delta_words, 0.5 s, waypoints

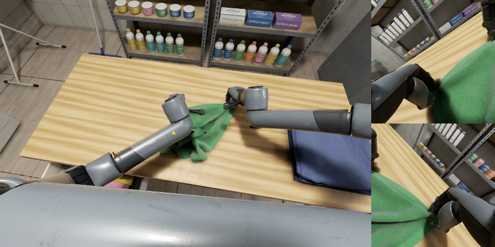R 199 655 441, 0 100 -1, -9 1 100, 1, tips 17 41 121, 25 59 125, 6 59 124, -13 53 121. L -22 665 416, 1 100 1, 7 1 -100, 1, tips 19 -43 120, 25 -61 124, 6 -60 123, -14 -58 121. Base. Head 5 62. Camera 1482, 0 88 47, 100 0 0

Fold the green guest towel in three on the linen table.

R right 0 close 1t503521491i499483493m500491496r500500500 L left 1 down 3 near 4 tipnear 1 close 1t502481492i499518494m500509498r500503500 B500500500 E499500
